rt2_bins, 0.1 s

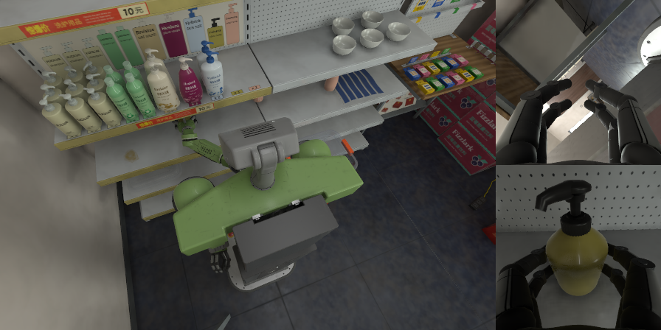R 760 174 783, 93 -1 -38, -1 -100 1, 74, tips 18 -46 147, 18 44 147, -18 44 147, -18 -47 147. L -67 235 452, -97 14 -19, 4 -71 -71, 20, tips 18 18 146, 18 -18 147, -18 -18 147, -18 18 147. Base. Camera -208 134 1863, 44 -16 -88, -35 -94 0

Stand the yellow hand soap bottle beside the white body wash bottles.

0 128 128 128 128 128 128 142 128 135 126 128 119 125 128 120 125 128 136 125 128 128 128 128 128 128 216 128 128 128 128 128 128 128 128 128 128 128 128 128 128 128
